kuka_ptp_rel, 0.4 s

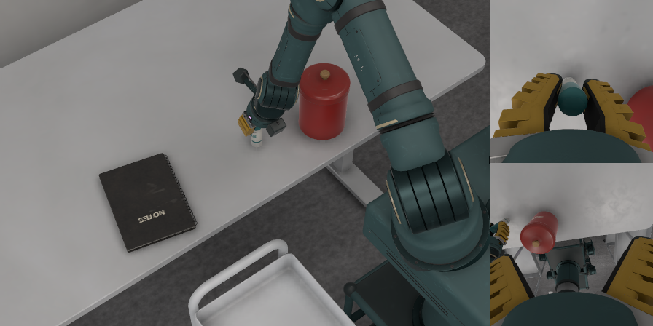R joints -8 37 6 84 -25 67 25, 603 -117 1082, 0 0 -100, 0 -100 0, 87. L joints -26 62 -36 116 -29 -18 36, 554 158 792, 42 -2 -91, -5 -100 0, 21. Torso joints 116. Camera -385 807 2147, 51 -33 -80, -58 -81 -3

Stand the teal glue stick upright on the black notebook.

R: PTP_REL {A1 -0.02, A2 -0.12, A3 0.00, A4 0.16, A5 -0.01, A6 -0.06, A7 0.05}
L: PTP_REL {A1 -1.06, A2 -2.57, A3 -0.37, A4 1.15, A5 0.79, A6 2.00, A7 0.55}
L: GRIP(15.2)
